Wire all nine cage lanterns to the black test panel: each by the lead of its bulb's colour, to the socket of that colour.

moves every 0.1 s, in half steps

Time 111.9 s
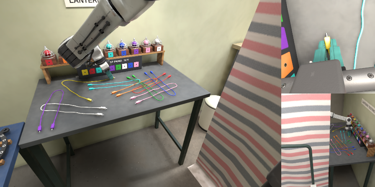C534 R452620475534593517545500411011e441545386

hold
hold
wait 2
R500484500
R498466500500498500500
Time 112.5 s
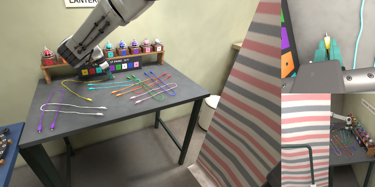C534 R452618475534593517545500411011e441545385

R495450497500486500500e478484479
R491442496500470500500e473484465
R481440492500454498500
R472444487500446498500
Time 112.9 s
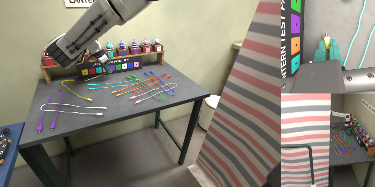C534 R448606474528592525566500425011e436542378

R461454481500442498500
R456466478500438498500
R452482475500438498500e494506445
R451492472502438500500e497508448
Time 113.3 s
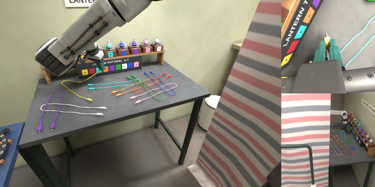C534 R439600469515592536592500462011e434543366

R447502471502438500500e502512453
R445506473500438498500
R442512476500440498500
R439516482502440500500
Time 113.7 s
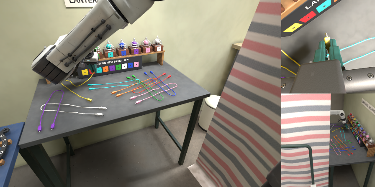C534 R427602463498592540600499506011e435546358

R438520492502444502500
R442524503500452502500
R449526515500466500500
R458526523500480500500
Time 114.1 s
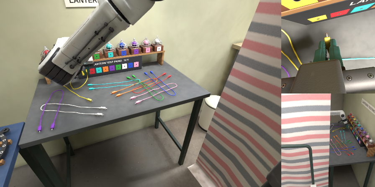C534 R415607465486591538593500536011e437548360

R470520524
R483514521
R491506510
R497502503502498500500
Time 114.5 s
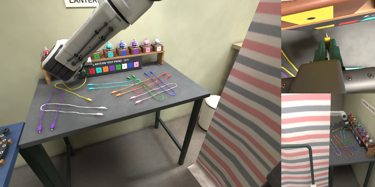C534 R411610468484591537592500538011e437548366

R500498500
R502498498500500500500
hold
R500500502
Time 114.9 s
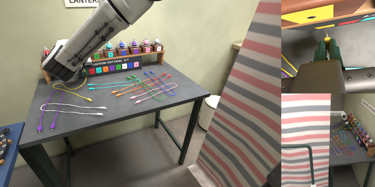C534 R411610468484591538592500539011e437548365

R498500508
R495500511e493490511
R495500511
R496498509
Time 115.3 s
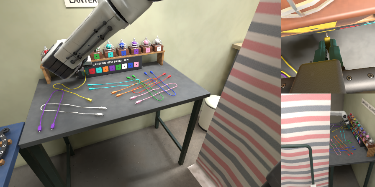C534 R410610471484591538592500539011e436546367

R498498510
R496500509
R495500513
R494498517
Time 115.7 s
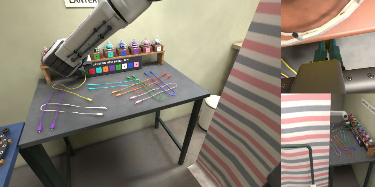C534 R410610473484592537592500539011e436546370

R494498517
R494498515
hold
R494500515
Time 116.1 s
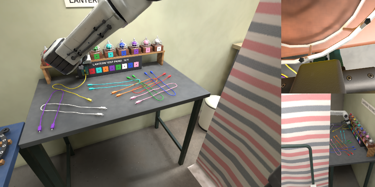C534 R409610473485592535592500539011e436545372

hold
hold
R494500519
R491500521
R491500523
R490500524
hold
R490500526
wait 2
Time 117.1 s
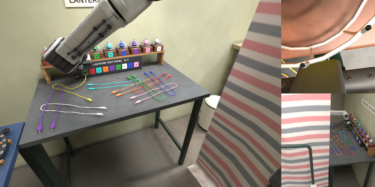C534 R409610473486593534592500539011e436544373

R495500513
R499500504509500504511
R500500502
hold
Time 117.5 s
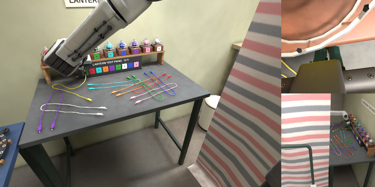C534 R409610473485592537592500539011e436546371

hold
hold
R500500500
hold
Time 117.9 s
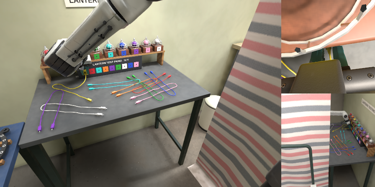C534 R409610473484591538592500539022e437546371

hold
hold
R504484493
R508468483
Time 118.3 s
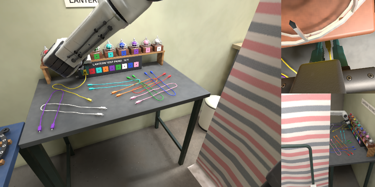C534 R410608472484591538592500539022e436546370

R513460470498490500500
R517462461498478500500e494500462
R518472457498460500500e501508467
R514484458498446500500e511516478
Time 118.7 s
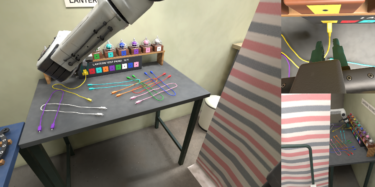C534 R413601464476591533582500558022e436546362

R517494463498440498500e518522492
R516498465498438498500e520522501
R520500466498436498500e521522509
R521502470498436500500
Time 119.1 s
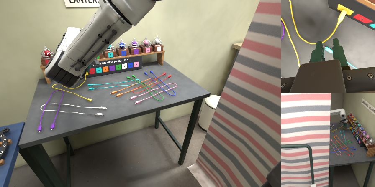C534 R417601456466592519547500588022e440551362

R523506472498436500500
R524512477500438498500
R520520484500442498500
R514528491498448500500e520512531
